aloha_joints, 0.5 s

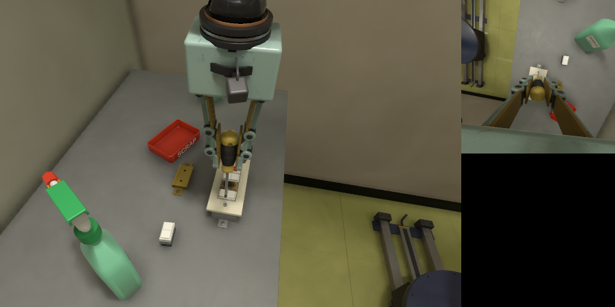R joints 2 52 80 -1 49 85, 946 -35 243, -1 -1 -100, 100 7 -1, 31. Torso joints 205. Base. Camera 903 312 631, 8 -67 -74, -98 -17 5
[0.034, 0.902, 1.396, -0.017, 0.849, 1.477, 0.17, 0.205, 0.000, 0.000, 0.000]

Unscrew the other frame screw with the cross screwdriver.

[0.038, 0.911, 1.375, -0.005, 0.871, 2.271, 0.00, 0.205, 0.000, 0.000, 0.000]
